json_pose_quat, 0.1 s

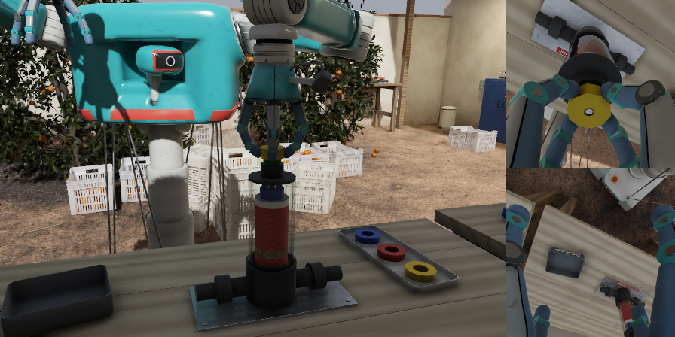R 352 -114 427, -1 0 -100, 0 100 0, 126, tips 0 -73 123, 72 0 123, 0 72 123, -72 0 123. L 549 315 255, 0 -1 -100, 100 5 0, 29, tips 0 21 122, 22 0 122, 0 -22 122, -20 0 122. Base. Camera 1150 318 386, -97 -5 -26, -5 100 0
{"right": {"position": [0.352, -0.114, 0.427], "rotation": [0.005, 0.000, -1.000, 0.000], "gripper": 0.126, "thumb": [0.000, -0.073, 0.123], "index": [0.072, 0.000, 0.123], "middle": [0.000, 0.072, 0.123], "ring": [-0.072, 0.000, 0.123]}, "left": {"position": [0.549, 0.315, 0.255], "rotation": [0.004, 0.689, 0.725, -0.004], "gripper": 0.029, "thumb": [0.000, 0.021, 0.122], "index": [0.022, 0.000, 0.122], "middle": [0.000, -0.022, 0.122], "ring": [-0.020, 0.000, 0.122]}, "base": [0.000, 0.000, 0.000]}

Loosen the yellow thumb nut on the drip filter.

{"right": {"position": [0.351, -0.115, 0.427]}, "left": {"position": [0.548, 0.314, 0.257], "rotation": [0.001, 0.497, 0.868, -0.006], "gripper": 0.015, "thumb": [0.000, -0.009, 0.100], "index": [-0.019, 0.000, 0.088], "middle": [0.000, 0.019, 0.087], "ring": [0.019, 0.000, 0.089]}}
